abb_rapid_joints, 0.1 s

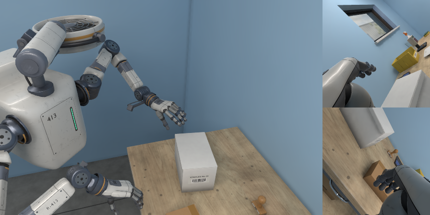R joints 43 45 -65 132 32 -68 17, 379 -37 139, 27 -8 -96, 54 84 8, 58, tips 15 10 125, 21 84 125, 4 84 125, -12 84 122, -28 86 109. L joints 62 118 -102 129 -104 -27 171, 366 334 234, 69 -9 -72, -67 30 -68, 96, tips 15 12 123, 21 -106 124, 4 -106 126, -13 -107 122, -28 -104 102. Torso joints 715. Camera 733 -409 891, -41 72 -56, 87 50 0
T_ROB_R: MoveAbsJ [43.4,44.5,-64.5,132.3,32.2,-68.1,17.1], vmax, fine, tool0;
T_ROB_R: g_MoveTo 58.2;
T_ROB_R: Set_thumb [15.2,10.4,124.7];
T_ROB_R: Set_index [21.0,83.6,125.2];
T_ROB_R: Set_middle [4.1,83.6,125.4];
T_ROB_R: Set_ring [-12.4,83.9,121.8];
T_ROB_R: Set_little [-27.6,85.9,109.1];
T_ROB_L: MoveAbsJ [62.3,117.7,-102.1,129.4,-104.5,-27.0,171.4], vmax, fine, tool0;
T_ROB_L: g_MoveTo 96.0;
T_ROB_L: Set_thumb [14.9,12.4,122.8];
T_ROB_L: Set_index [21.1,-105.8,124.2];
T_ROB_L: Set_middle [4.3,-105.9,125.6];
T_ROB_L: Set_ring [-12.8,-107.1,121.6];
T_ROB_L: Set_little [-28.0,-104.2,102.3];
Set_torso [715.1];

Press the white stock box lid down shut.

T_ROB_R: MoveAbsJ [43.5,44.5,-64.5,132.5,32.2,-68.3,17.2], vmax, fine, tool0;
T_ROB_R: Set_thumb [15.3,10.3,124.7];
T_ROB_R: Set_middle [4.1,83.1,125.5];
T_ROB_R: Set_ring [-12.4,84.0,121.8];
T_ROB_R: Set_little [-27.5,85.9,109.1];
T_ROB_L: MoveAbsJ [58.9,118.5,-99.4,129.6,-104.7,-28.4,172.8], vmax, fine, tool0;
T_ROB_L: Set_thumb [14.9,12.6,123.3];
T_ROB_L: Set_index [20.9,-105.3,124.1];
T_ROB_L: Set_middle [4.3,-106.1,125.6];
T_ROB_L: Set_ring [-12.7,-107.0,121.6];
T_ROB_L: Set_little [-27.9,-104.1,101.9];
